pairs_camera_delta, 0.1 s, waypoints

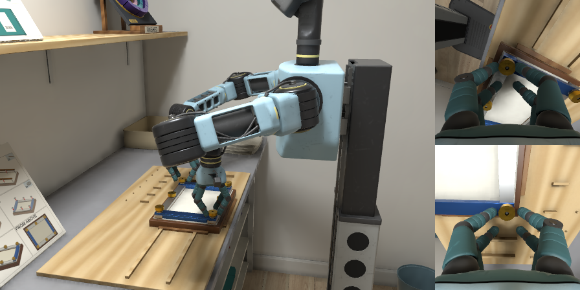R -119 108 1427, 0 96 29, -98 -6 17, 32, tips 18 -24 132, 19 24 131, -19 23 131, -19 -23 131. L -18 183 1180, 0 96 29, -98 6 -21, 22, tips 18 18 131, 19 -21 131, -19 -18 131, -19 17 131. Base. Camera 1403, 0 -96 -29

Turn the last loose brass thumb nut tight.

R: position x=-11 y=+1 z=-1 rotation rx=+0.0 ry=-34.0 rz=-10.2 grip=-1 thumb thumb_x=+0 thumb_y=-1 thumb_z=+0 index index_x=+0 index_y=+0 index_z=+0 middle middle_x=+0 middle_y=+0 middle_z=+0 ring ring_x=+0 ring_y=+0 ring_z=+0 | L: position x=+0 y=+0 z=+0 rotation rx=+0.0 ry=-0.5 rz=-0.2 grip=-15 thumb thumb_x=+0 thumb_y=+2 thumb_z=+0 index index_x=+0 index_y=+3 index_z=+0 middle middle_x=+0 middle_y=+4 middle_z=+0 ring ring_x=+0 ring_y=-4 ring_z=+0 | base forward=+0 left=+0 turn_left=+0.0
